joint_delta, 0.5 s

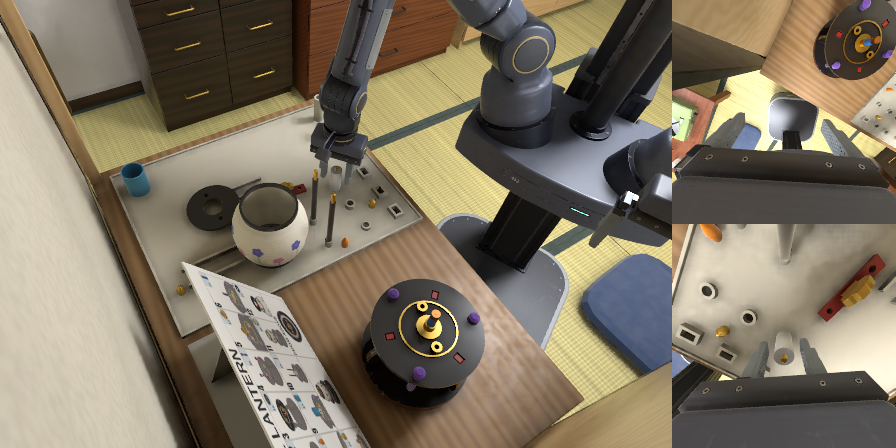R joints 46 34 7 115 -49 26 -12, 328 -420 49, 0 0 -100, 26 -97 0, 45. L joints -27 20 -5 95 -17 73 28, 430 117 339, 0 0 -100, 0 -100 0, 110. Torso joints 525. Base. Camera 954 -69 861, -51 -28 -81, -55 83 7

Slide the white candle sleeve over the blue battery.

R499504496500497495502460 B500500500
